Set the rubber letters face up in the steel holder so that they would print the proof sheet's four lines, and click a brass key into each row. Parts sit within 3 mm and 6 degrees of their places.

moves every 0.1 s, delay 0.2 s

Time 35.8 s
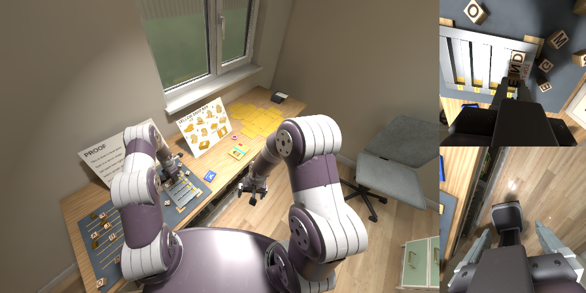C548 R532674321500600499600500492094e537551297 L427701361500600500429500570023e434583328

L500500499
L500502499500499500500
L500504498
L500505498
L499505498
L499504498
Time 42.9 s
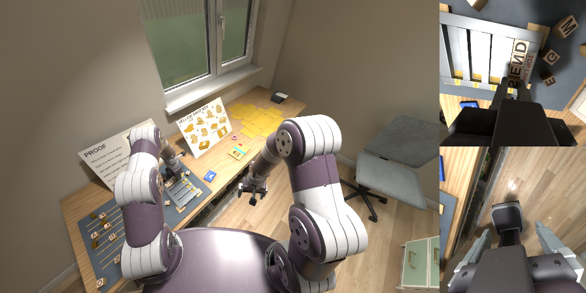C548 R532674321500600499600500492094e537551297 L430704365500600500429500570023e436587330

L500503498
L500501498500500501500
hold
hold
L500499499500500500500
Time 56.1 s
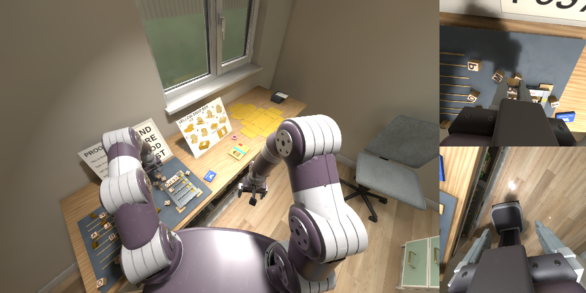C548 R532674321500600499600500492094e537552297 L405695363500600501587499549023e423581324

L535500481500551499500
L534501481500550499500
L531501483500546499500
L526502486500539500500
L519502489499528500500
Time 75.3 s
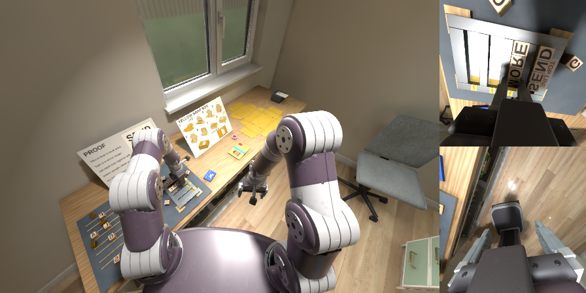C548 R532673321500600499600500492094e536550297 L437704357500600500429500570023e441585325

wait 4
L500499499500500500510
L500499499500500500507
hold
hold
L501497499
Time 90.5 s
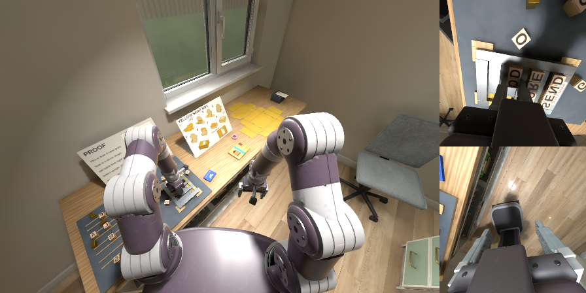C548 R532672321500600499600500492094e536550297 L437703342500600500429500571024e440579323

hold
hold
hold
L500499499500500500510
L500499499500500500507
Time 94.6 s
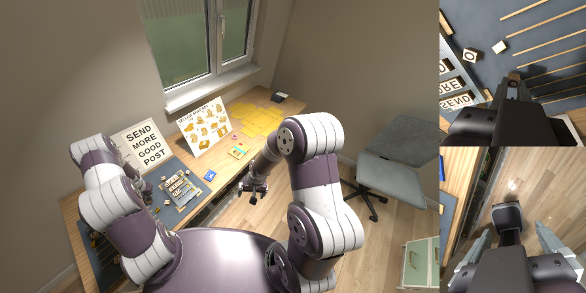C548 R533672321500600499600500492094e537550297 L398698330499600500403499475023e414575310

L549492518500533499500
L562497523500541500500
L568499525500545499500
L565501523500543499500
L555503519500537499500
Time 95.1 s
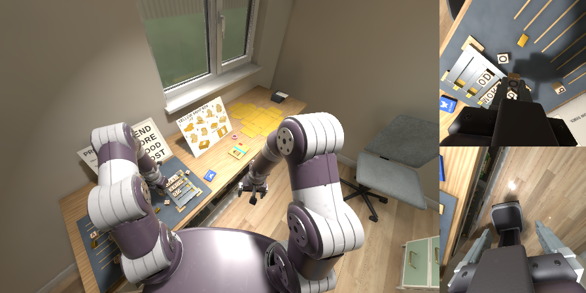C548 R532672321500600499600500492094e537550297 L423693340499600500406499535023e432571316

L539504513500526499500
L524506508500516498500
L511511504501508498500
L504515501
L501511499
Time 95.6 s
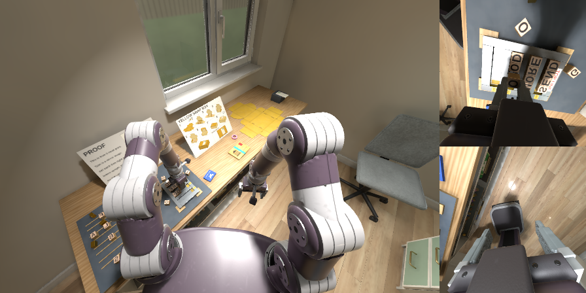C548 R532672321500600499600500492094e536550297 L441697347500600500429500570023e444574321

hold
L500499499
hold
hold
L500501498
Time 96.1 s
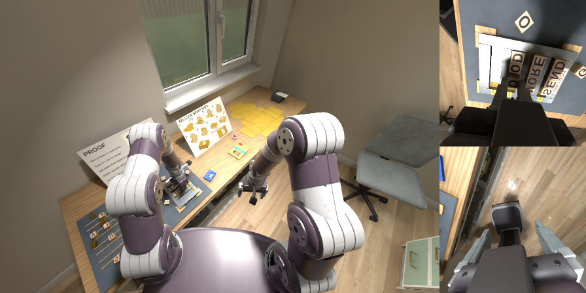C548 R532672321500600499600500492094e537550297 L441700347500600500429500570023e444577323

L499503498
L499504498
L499505498500499501500
L500505498
L500504498500500500500
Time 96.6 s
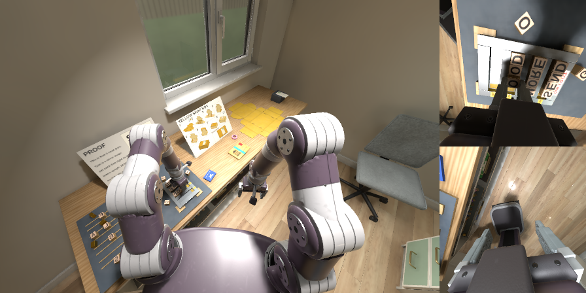C548 R532672321500600499600500492094e537550296 L441702346500600500429500570023e444578323

L499504498
L499504498
hold
L500501498
hold
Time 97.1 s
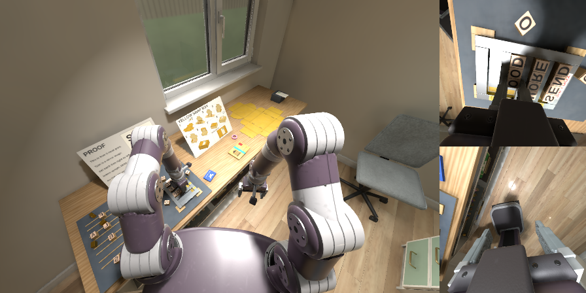C548 R532672321500600499600500492094e536550296 L440704346500600500429500570023e443580324

hold
L500499499500500500500
hold
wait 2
L500499499500500500510
L500499499500500500507
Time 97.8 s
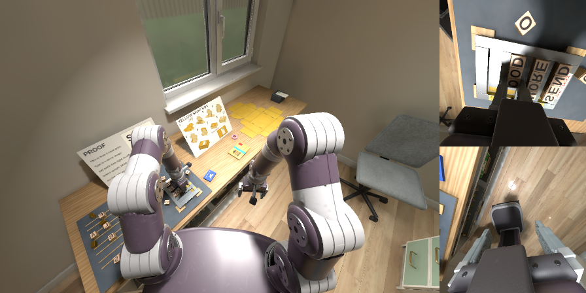C548 R532672321500600499600500492094e537550296 L441704346500600500429500570023e443580324

hold
hold
L500496499
L500488499
L498483500500501500500
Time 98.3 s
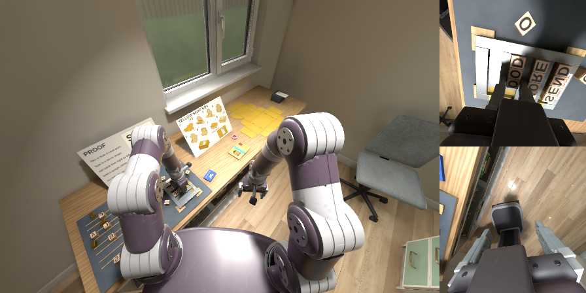C548 R532672321500600499600500492094e537550296 L441703346500600500429500570030e443580324

L493487502500502500500
L484493507500505500500
L471496513500509500500
L459497519499513500500
L450498524500516500500
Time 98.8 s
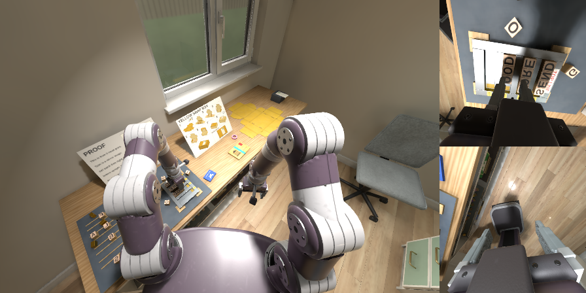C548 R532672321500600499600500492094e536550297 L434698349500600500434500575030e438576322

L447499525500517500500
L450501524500516501500
L459502519501514501500
L473503513501510501500
L485502507501505501500
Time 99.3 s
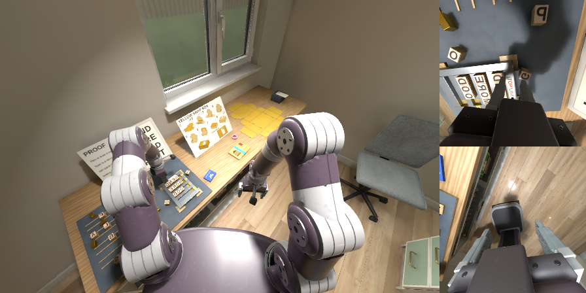C548 R533672321500600499600500492094e537550296 L409698361500600500457500590030e424584324

L494501503500502501500
hold
hold
hold
hold
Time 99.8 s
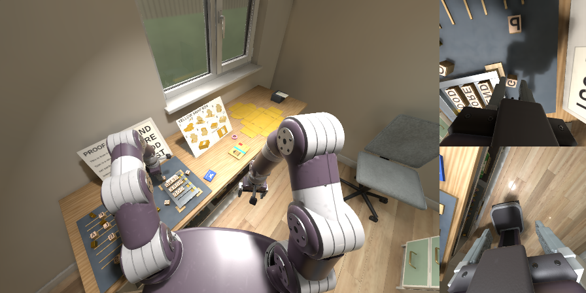C548 R532672321500600499600500492094e537550296 L405699364500600500462500592030e422587325

L501504499
L502510499501501500500
L502514499
L502513499
L501509499500500500500
L501504499500500500481
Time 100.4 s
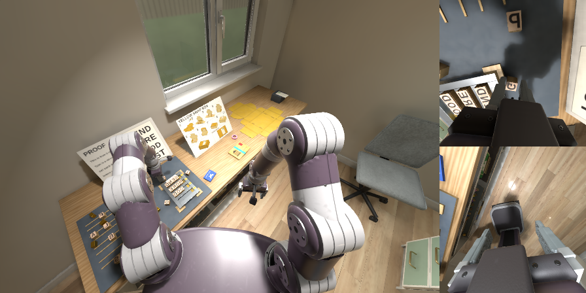C548 R532672321500600499600500492094e537550296 L405705364500600500463500593030e422590326

hold
hold
hold
hold
L499498501
L498498504
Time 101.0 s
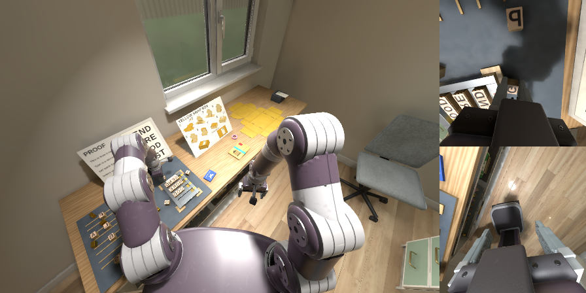C548 R532672321500600499600500492094e537550296 L405706364500600500463500593023e421592326

L498498505
L499499504
hold
L500500500500500500510
L501499499500500500507
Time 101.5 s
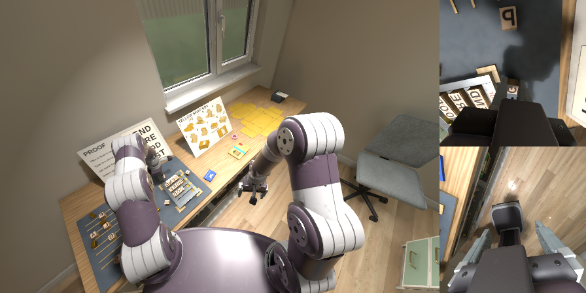C548 R532672321500600499600500492094e537550296 L404706366500600500463500593028e421593327

L501499500
L505499501
L508499502
L509499502
L507499501
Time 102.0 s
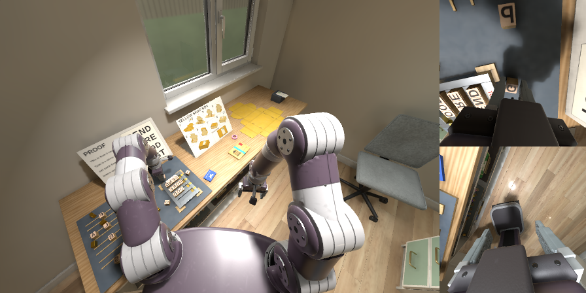C548 R533672321500600499600500492094e537550296 L406706367500600500463500593030e422593328

L505499500
L503498500500500500481
hold
hold
hold
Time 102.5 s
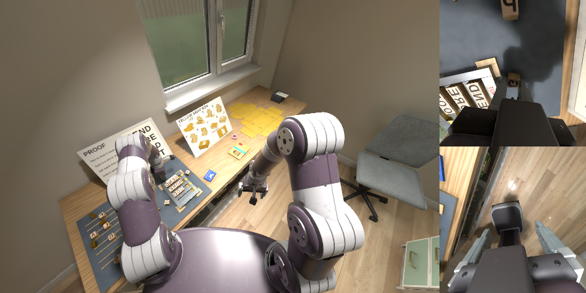C548 R532672321500600499600500492094e537550296 L408706367500600500463500593023e423593328

L501497499
L501487499
L501475498
L506471496500498500500
L514474493500496500500
L528483488500492500500
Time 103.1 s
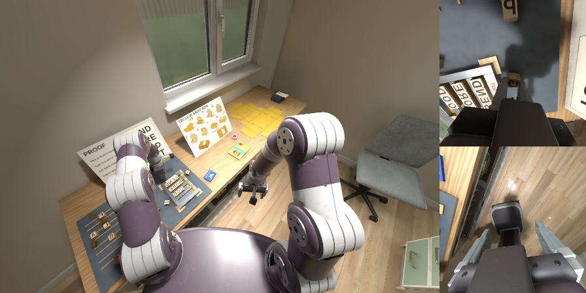C548 R533672321500600499600500492094e537550296 L408699367500600500463500593023e425586326

L540491482500488500500
L551497477499484500500
L557499474499482500500
L554500475500483500500
L547501478500485499500
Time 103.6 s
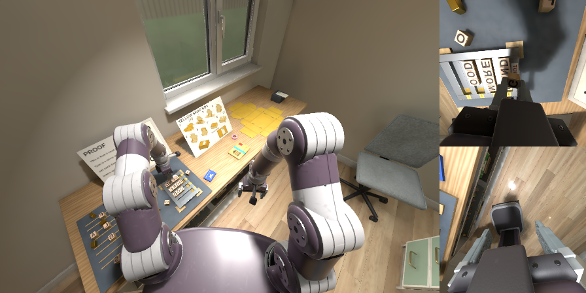C548 R532672321500600499600500492094e537550296 L427694359499600500444499583023e437576323

L534503484500489499500
L521505490500493499500
L510510495
L503515498
L501511499
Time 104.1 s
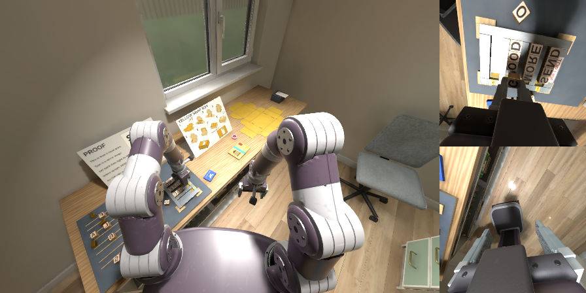C548 R532672321500600499600500492094e536550297 L445696351500600500429500570023e447575322

hold
hold
hold
hold
L500501500
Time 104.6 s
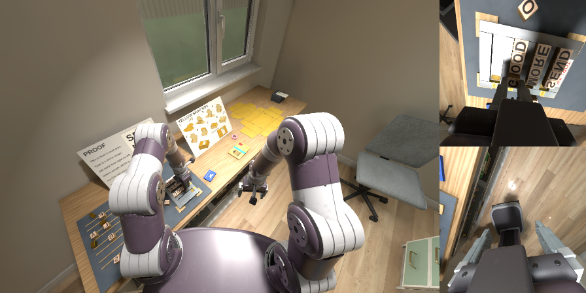C548 R532672321500600499600500492094e537550296 L445699350500600500429500570023e447578324

L499503500
L499504499
L500504498
L500504498
L499506498
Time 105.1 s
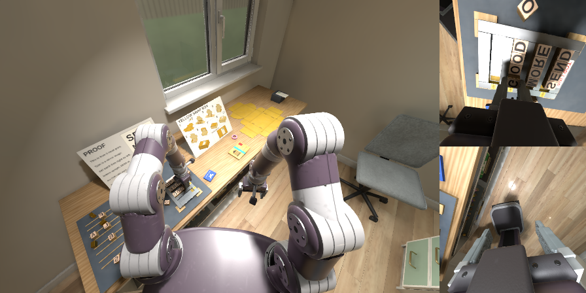C548 R532672321500600499600500492094e537550296 L445701350500600500429500570023e447579324

L499505498
L499504498
L499502498
hold
hold
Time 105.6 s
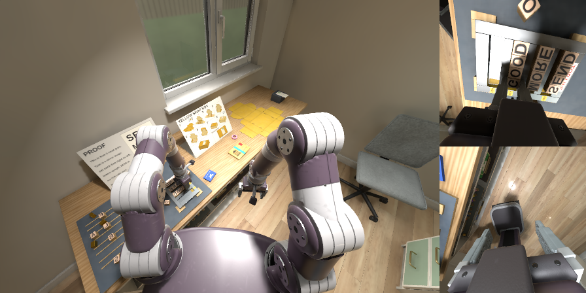C548 R532672321500600499600500492094e537550296 L444704350500600500429500570023e446581325

L500500499500500500510
L500500499500500500507
hold
hold
L500498499
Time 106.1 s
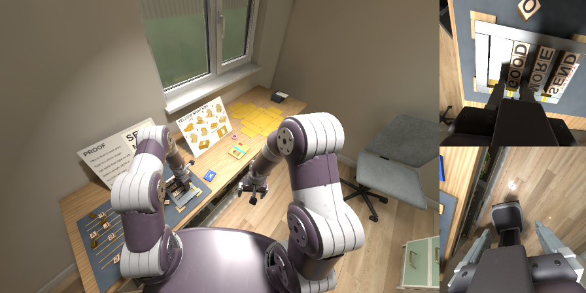C548 R532672321500600499600500492094e537550296 L444704350500600500429500570030e446581325

L500491499
L500483500
L501484503500505500500
L501491507500511500500
L501496516500521500500
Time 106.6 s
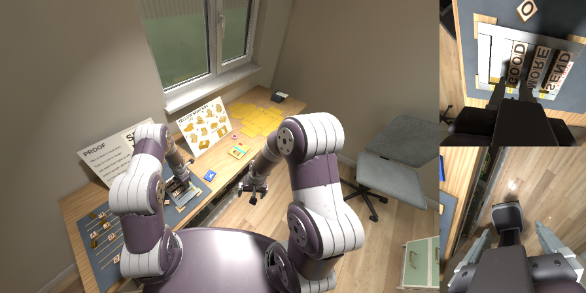C548 R532672321500600499600500492094e537550297 L444699351500600500430500572030e446577323

L501498525500532500500
L501499532500542500500
L501499535500547500500
L502499534500545500500
L502500530501540500500
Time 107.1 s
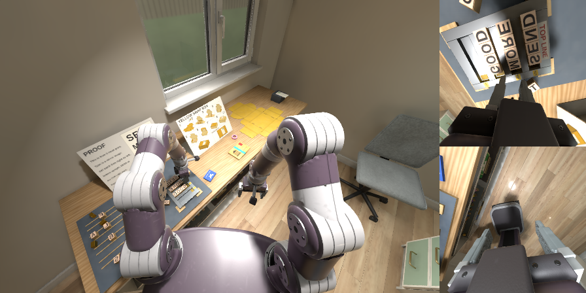C548 R532672321500600499600500492094e537550296 L445698364500600500484500599030e447581327

L501501522501530500500
L500502513500519500500
L500501505500509500500
hold
hold
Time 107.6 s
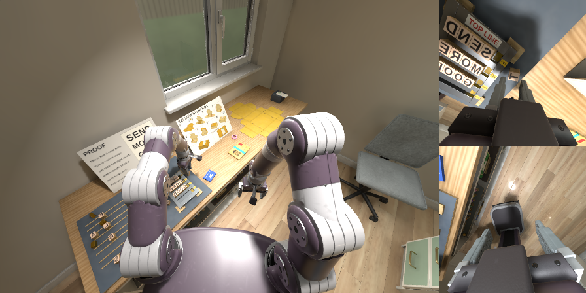C548 R532672321500600499600500492094e537550296 L445699374500600500531500595030e447587331

L500505499
L500511499500501499500
L500514499
L500513499501500500500
L501509499
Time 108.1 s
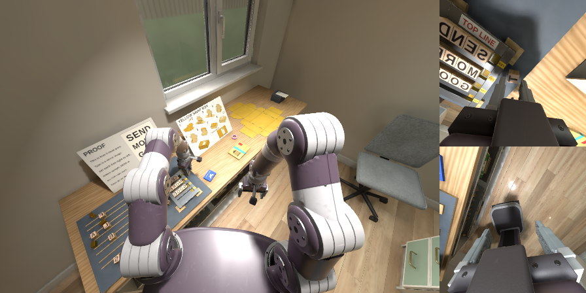C548 R532672321500600499600500492094e537550296 L445703374500600500532500595030e447590332

L501504499500500500481
hold
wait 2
L500498499
L500487499
L500475499501501500500
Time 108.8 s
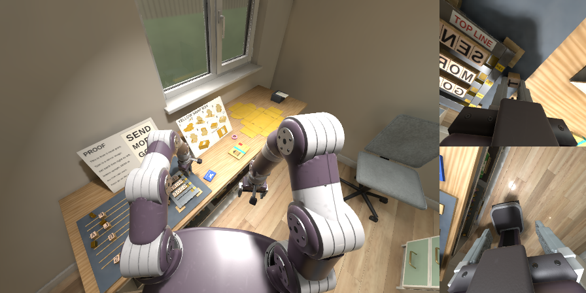C548 R532672321500600499600500492094e537550296 L445706374500600500532500595023e447592333

L500471495500505500500
L499475490500510500500
L498484483500520500500
L497492475499530500500
L496496469499539500500
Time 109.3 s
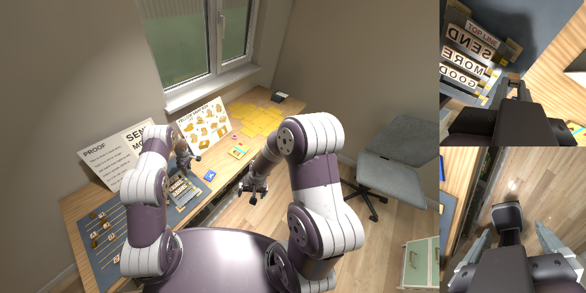C548 R532672321500600499600500492094e537550296 L445695372500600501542499591023e447581328

L495498465499544500500
L495498463500546500500
L495498463500546500500
L495499463500546500500
L495500463499546500500
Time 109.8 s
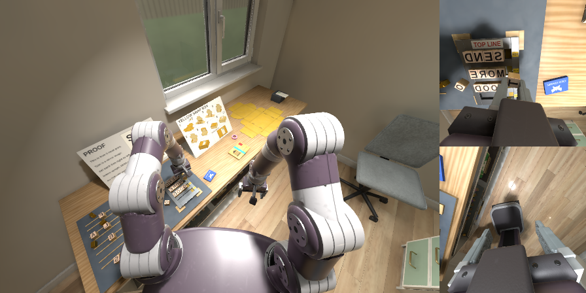C548 R532672321500600499600500492094e537550296 L442693355500600501592499539023e445574322

L495500463499546500500
L495501464500546500500
L496501467500542500500
L496502471500536500500
L498502479499526500500
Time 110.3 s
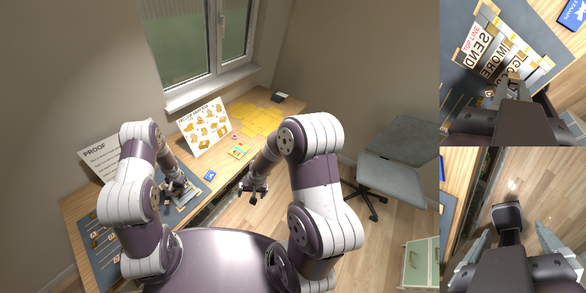C548 R532672321500600499600500492094e537550297 L440694337501600500591500458023e442570316

L499504487499516500500
L499509494500508500500
L500514497
L500510499
hold
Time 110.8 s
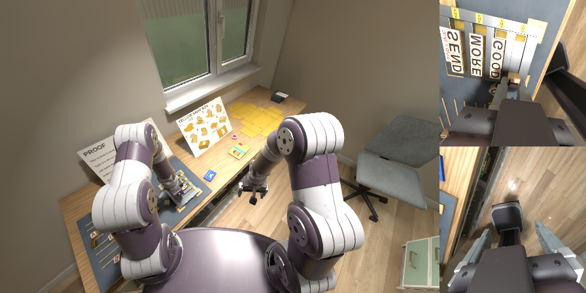C548 R532672321500600499600500492094e537550297 L438697329501600499571499430023e440573316

hold
hold
L501500498
L500501497
L500502497
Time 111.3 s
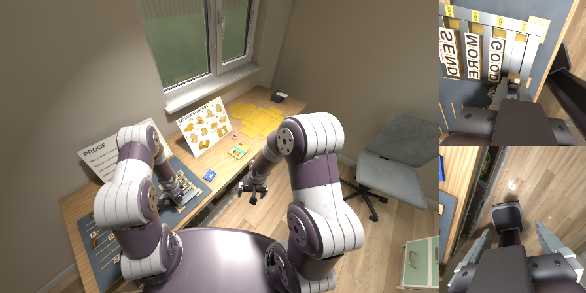C548 R532672321500600499600500492094e537550297 L438699329500600500571500430023e440574316

L500503498
Re500500501 L500504498e500505499
L499505498e500505498
L500499499e500501500
Le500500503
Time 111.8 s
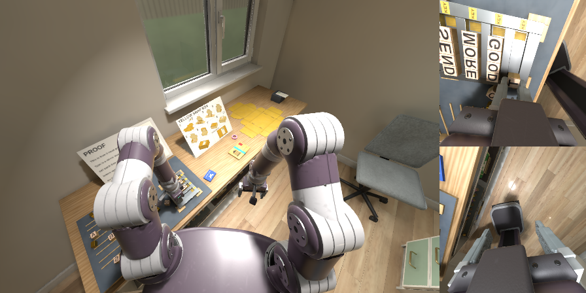C548 R532672321500600499600500492094e537550297 L438701329501600500571499430023e440575316

hold
hold
hold
hold
L501496499
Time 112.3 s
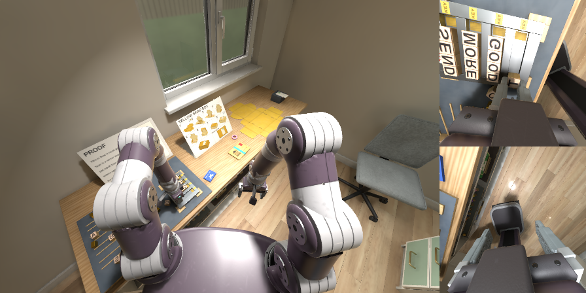C548 R532673321500600499600500492094e537550297 L438701328501600500571499430023e440575316

L500494500
L500495500
hold
hold
hold
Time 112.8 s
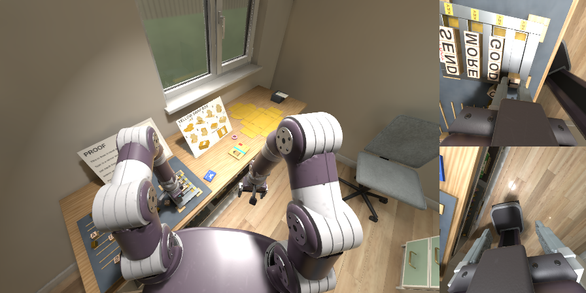C548 R532673321500600499600500492094e537550297 L438700328501600500571499430023e440574316

L501501499
L501502499
L500504499
L500505499e501505500
Re501501498 L499505499e501506498
L500505497e501505499
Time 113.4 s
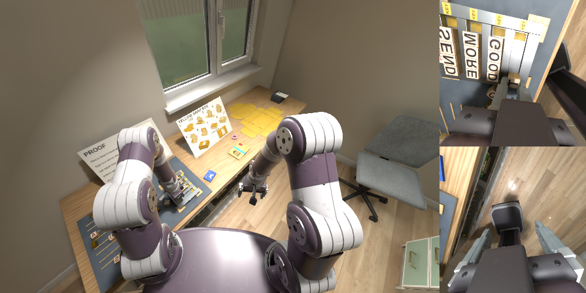C548 R532673321500600499600500492094e537550297 L438701328500600500571499430023e440575316

Re500500501 L500504497e500506498
L500505497e501505499
Re500500501 Le501504499
hold
hold
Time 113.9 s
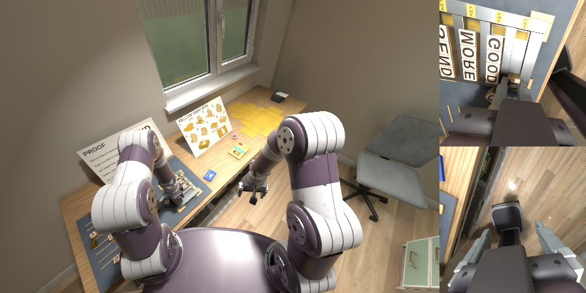C548 R532672321500600499600500492094e537549297 L438703328500600500571500430023e440577315

hold
L500499498500500500510
L500499498500500500507
hold
hold
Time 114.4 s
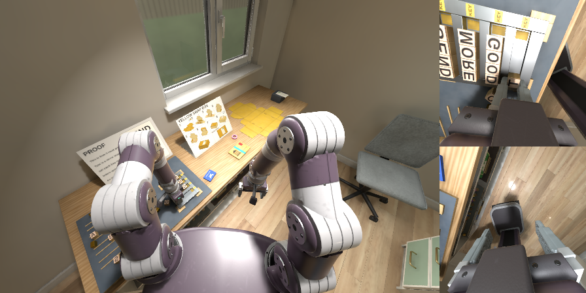C548 R532672321500600499600500492094e537549297 L438703328500600500571500430032e440577315

L501495499
L501487499
L498484497500497501500
L495488493500492501500
L489493486500483500507
